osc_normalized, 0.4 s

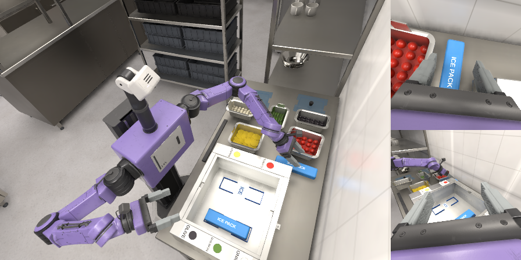R 364 -213 380, 50 85 -16, 86 -48 19, 94. L 617 345 110, 70 10 -71, 13 -99 0, 73. Base. Camera 669 -314 1072, -47 44 -77, 79 59 -15

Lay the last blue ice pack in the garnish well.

[0.000, 0.000, 0.000, 0.000, 0.000, 0.000, -1.00, -0.002, -0.001, -0.107, 0.000, 0.000, 0.000, -0.55, 0.000, 0.000, 0.000]
